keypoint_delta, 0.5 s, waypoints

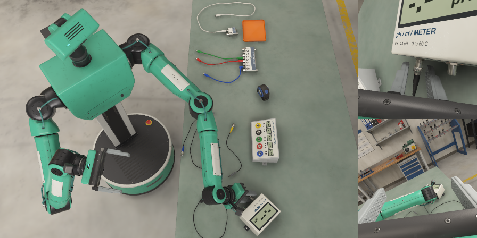R -280 910 332, 98 7 -19, -20 27 -94, 110. L 176 1278 339, 76 64 12, -53 72 -45, 28. Camera 1310, -9 86 50, 99 10 0

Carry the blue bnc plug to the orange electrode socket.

R500500500500500501500500501 L499499502500500500500500500
